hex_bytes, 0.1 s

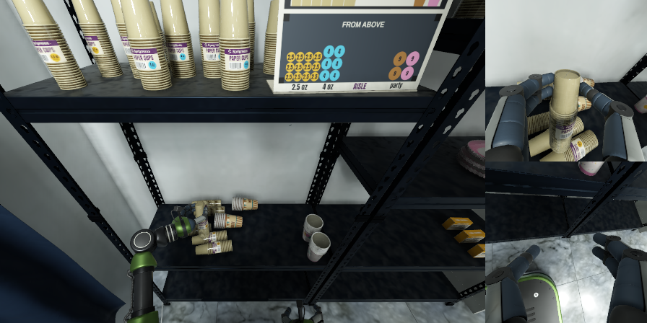R 218 842 190, 32 74 59, 94 -32 -10, 81, tips 0 -50 145, 12 48 147, -12 48 147. L -185 644 495, 34 28 90, 94 -17 -31, 35, tips 0 26 145, 12 -24 146, -12 -26 146. Base. Head 0 38. Camera 1437, 0 62 79, 100 0 0

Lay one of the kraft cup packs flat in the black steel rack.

8008008008008008005B1800800800800800800800800800800800800800800800D7780080080080080080080080080076E94E800800800
